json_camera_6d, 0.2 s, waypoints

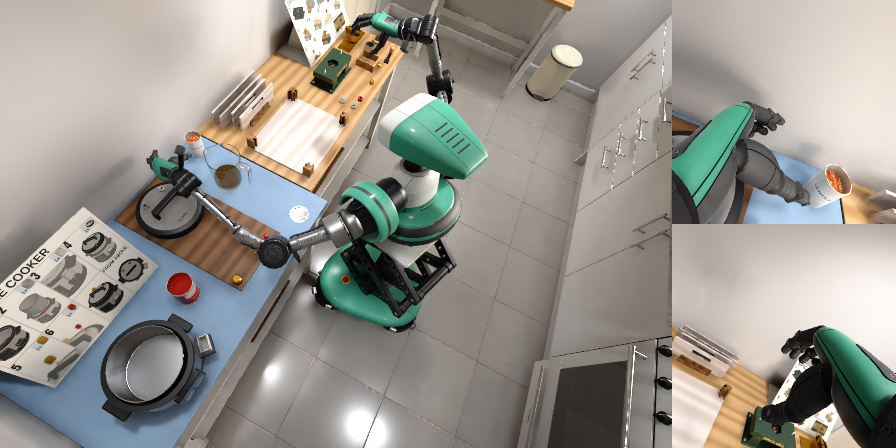R 93 -613 1187, -55 16 82, -70 -62 -35, 77, tips 15 1 124, 21 92 126, 4 93 125, -13 93 121, -27 93 108. L -563 -238 1211, -8 -54 84, 99 4 11, 95, tips 15 8 124, 21 -102 125, 4 -101 125, -13 -102 122, -28 -100 105. Base. Camera 1986, 13 -45 -88
{"right": {"position": [0.093, -0.613, 1.187], "rotation": [-0.457, 0.766, -0.453, -0.697, -0.624, -0.352], "gripper": 0.077, "thumb": [0.015, 0.001, 0.124], "index": [0.021, 0.092, 0.126], "middle": [0.004, 0.093, 0.125], "ring": [-0.013, 0.093, 0.121], "little": [-0.027, 0.093, 0.108]}, "left": {"position": [-0.563, -0.238, 1.211], "rotation": [0.092, -0.844, -0.528, 0.993, 0.037, 0.114], "gripper": 0.095, "thumb": [0.015, 0.008, 0.124], "index": [0.021, -0.102, 0.125], "middle": [0.004, -0.101, 0.125], "ring": [-0.013, -0.102, 0.122], "little": [-0.028, -0.100, 0.105]}, "base": [0.000, 0.000, 0.000]}

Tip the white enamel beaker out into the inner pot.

{"right": {"position": [0.093, -0.613, 1.187], "rotation": [-0.456, 0.766, -0.453, -0.697, -0.624, -0.352], "gripper": 0.076, "thumb": [0.015, 0.001, 0.124], "index": [0.021, 0.092, 0.125], "middle": [0.004, 0.093, 0.125], "ring": [-0.013, 0.092, 0.122], "little": [-0.028, 0.094, 0.108]}, "left": {"position": [-0.555, -0.262, 1.270], "rotation": [0.169, -0.801, -0.574, 0.983, 0.177, 0.043], "gripper": 0.095, "thumb": [0.015, 0.008, 0.124], "index": [0.021, -0.101, 0.125], "middle": [0.004, -0.102, 0.125], "ring": [-0.013, -0.102, 0.122], "little": [-0.028, -0.101, 0.104]}, "base": [0.000, 0.000, 0.000]}
